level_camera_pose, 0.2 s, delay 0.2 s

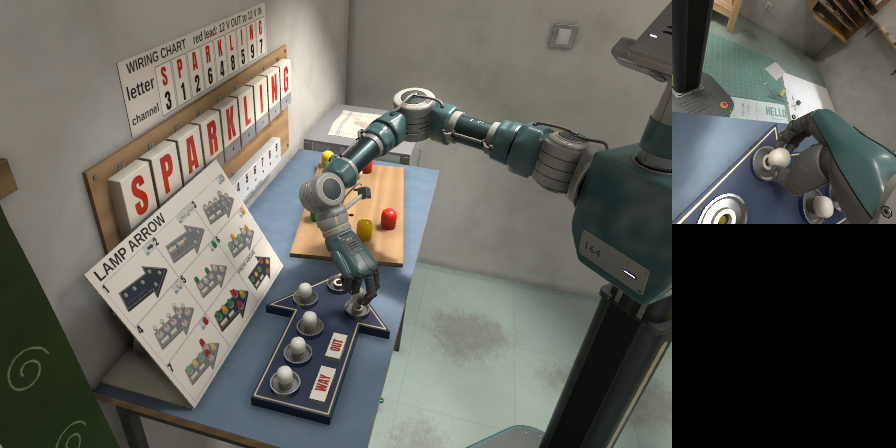R 65 683 778, -1 100 0, 66 0 -75, 19, tips 15 30 124, 25 63 125, 6 64 125, -10 43 56, -22 42 51. Base. Camera 758, 2 55 83, 100 -3 0
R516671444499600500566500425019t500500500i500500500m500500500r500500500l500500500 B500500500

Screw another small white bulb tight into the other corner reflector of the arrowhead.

R516673444499600500566500425004t502519494i498489496m499491496r500499500
